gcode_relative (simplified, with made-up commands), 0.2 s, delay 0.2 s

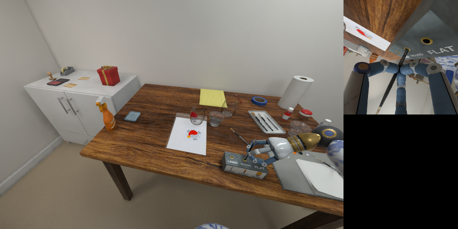R 458 18 101, -19 77 -61, -97 -24 0, 3, tips 0 -13 133, 7 4 133, -6 5 132. Base. Camera 19 186 578, 72 32 -61, 40 -91 0

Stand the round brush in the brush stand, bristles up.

G91 G1 X-0.2 Y0.3 Z-2.2 A0.0 B0.0 C0.0 S0.0
